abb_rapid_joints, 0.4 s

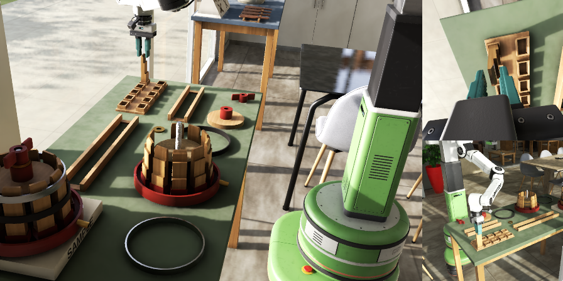R joints -20 66 92 69 -68 -80 40, 842 -188 137, 0 -1 -100, -100 1 0, 24. Torso joints 582. Base. Camera 290 1507 692, 13 -88 -47, -98 -18 7
MoveAbsJ [-20.1,66.2,91.7,68.5,-68.4,-79.9,39.9], vmax, fine, tool0;
g_MoveTo 23.9;
Set_torso [581.6];
Set_base [0.0,0.0,0.0];

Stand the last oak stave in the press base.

MoveAbsJ [-19.6,65.0,91.8,67.0,-67.6,-78.7,40.6], vmax, fine, tool0;
g_MoveTo 0.0;
Set_base [0.1,-0.1,0.0];
